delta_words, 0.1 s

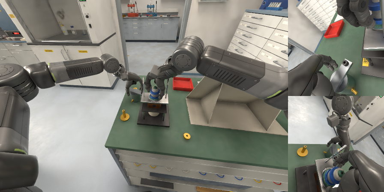R 41 304 369, 0 100 0, -61 0 79, 54, tips 15 12 124, 24 81 125, 7 81 125, -10 40 66, -21 39 60. L -62 393 494, 0 100 0, -82 0 -57, 71, tips 15 -3 125, 24 -90 125, 6 -89 126, -10 -41 60, -22 -40 54. Base. Head 18 37. Camera 463, -2 66 75, 100 2 0

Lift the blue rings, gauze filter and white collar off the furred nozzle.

R left 1 down 9 tipaway 0 open 1t500500500i500500500m500500500r500500500l500500499 L up 36t499500500i500500500m500499500r500501504l500500501
